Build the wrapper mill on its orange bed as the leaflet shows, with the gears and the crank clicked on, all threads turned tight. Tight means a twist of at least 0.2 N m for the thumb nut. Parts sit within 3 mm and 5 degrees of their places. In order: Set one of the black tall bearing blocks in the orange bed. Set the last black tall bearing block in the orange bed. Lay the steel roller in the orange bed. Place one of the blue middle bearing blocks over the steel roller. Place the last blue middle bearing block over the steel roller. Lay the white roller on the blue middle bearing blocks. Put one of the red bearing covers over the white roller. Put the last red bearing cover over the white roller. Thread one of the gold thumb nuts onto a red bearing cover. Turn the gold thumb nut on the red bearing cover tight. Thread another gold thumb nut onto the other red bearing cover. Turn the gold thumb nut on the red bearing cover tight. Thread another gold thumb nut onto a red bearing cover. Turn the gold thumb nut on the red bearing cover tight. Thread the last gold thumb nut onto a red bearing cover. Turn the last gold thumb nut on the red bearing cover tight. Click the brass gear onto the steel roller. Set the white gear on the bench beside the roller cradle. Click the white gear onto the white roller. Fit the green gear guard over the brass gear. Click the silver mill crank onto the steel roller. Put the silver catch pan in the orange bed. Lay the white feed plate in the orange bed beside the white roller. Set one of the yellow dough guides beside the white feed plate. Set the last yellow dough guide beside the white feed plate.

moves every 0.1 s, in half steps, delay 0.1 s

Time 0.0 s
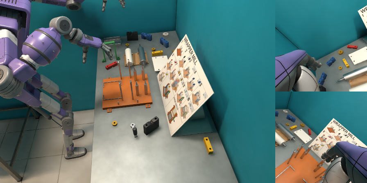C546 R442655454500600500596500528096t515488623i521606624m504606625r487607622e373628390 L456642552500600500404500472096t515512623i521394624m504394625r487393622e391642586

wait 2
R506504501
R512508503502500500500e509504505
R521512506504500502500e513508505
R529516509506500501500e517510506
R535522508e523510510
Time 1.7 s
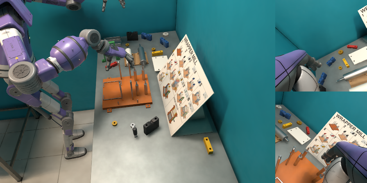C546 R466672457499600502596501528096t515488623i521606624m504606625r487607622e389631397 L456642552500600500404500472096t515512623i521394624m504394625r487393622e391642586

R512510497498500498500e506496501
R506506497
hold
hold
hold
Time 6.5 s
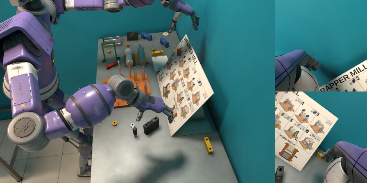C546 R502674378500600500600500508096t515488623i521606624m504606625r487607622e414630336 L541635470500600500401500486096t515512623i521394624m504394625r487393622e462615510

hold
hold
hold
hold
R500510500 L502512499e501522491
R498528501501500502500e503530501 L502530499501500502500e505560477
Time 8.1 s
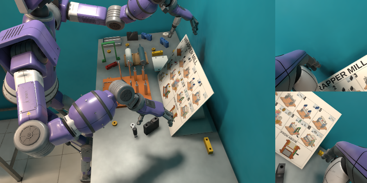C546 R502680378500600500600500508096t515488623i521606624m504606625r487607622e414639336 L541641469500600500401500486096t515512623i521394624m504394625r487393622e464632502

E565516
E580520
E571518
hold
hold
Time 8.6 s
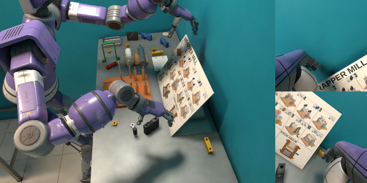C546 R502680378500600500600500508096t515488623i521606624m504606625r487607622e414639336 L541641469500600500401500486096t515512623i521394624m504394625r487393622e464632502

hold
hold
hold
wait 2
R496494496510508505500t500504501i500496501m500496500r500496500 L494504530498494498500t500496501i500504501m500504500r500505500e498508532
R492490494522520509500t500510501i500490501m500490500r500490500 L489510561494486498500t500490501i500510501m500510500r500510500e494514568
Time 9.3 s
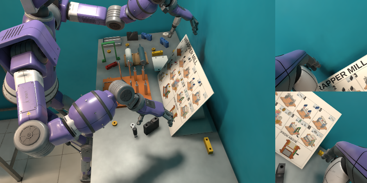C546 R502680378500600501600500508096t515488623i521605624m504606625r487607622e414638336 L541641469500600500401500486096t515512623i521395624m504394625r487393622e464633504

R488490497528532510500t500511501i500488501m500488500r500488500 L483516593490478495500t500489501i500512501m500512500r500512500e486516603
R488496505530540510500t500513500i500488500m500488500r500488500 L480520609488474495500t500487500i500512500m500512500r500512500e478514619
R489504515528548510500t500512500i500489500m500488500r500488500 L476522619488472495500t500488500i500511500m500512500r500512500e468522612
R495514526522552509500t500512500i500489500m500488500r500488500 L476522619486472495500t500488500i500511500m500512500r500512500e463532590
R498522536516556507500t500502500i500500499m500499500r500494500 L476522619486470495500t500498500i500500499m500501500r500506500e458536578
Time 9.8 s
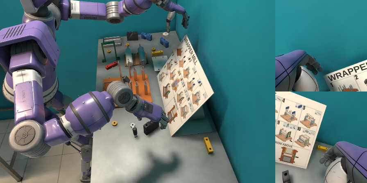C546 R499678380496597524597509479069t515505624i521588626m504590625r488590622e412638336 L536645492505600493406502467069t515495624i521412626m504410625r488411622e459637526

R500526544512558507500t501516499i500493500m500497500r500495500 L475524621488470495500t501484499i500507500m500503500r500505500
R499530548508560506500t500501500i500498500m500497500r500498500 L471526621490470497500t500499500i500502500m500503500r500502500
R502532546504556502500t500502500i500495500m500495500r500497500 L468528612490472497500t500498500i500505500m500505500r500503500
R505538548496548496500t500504500i500496500m500498500 L462532612492470500500t500494500i500504500m500502500
R507540548484536491500t501526495i500486498m500494499 L458536610492468502500t501474495i500514498m500506499
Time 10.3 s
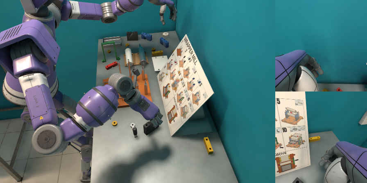C546 R500686392509594533571517432052t515514624i521580625m504582625r488581622e421658349 L528652525513598484419501441052t515486624i521420625m504419625r488419622e444647548

R510534541479520489500t500499500i500500501m500498500 L454538604494468504500t500496500i500503500m500502500
R508530530477510489500i500504500 L448544603494468504500t499510500i500496500e437516551
R505518516484504491500 L445546599496468504500t499516502i500492501
R502506506 L441548597498468506500
Ri500501500 L439550589500468508500
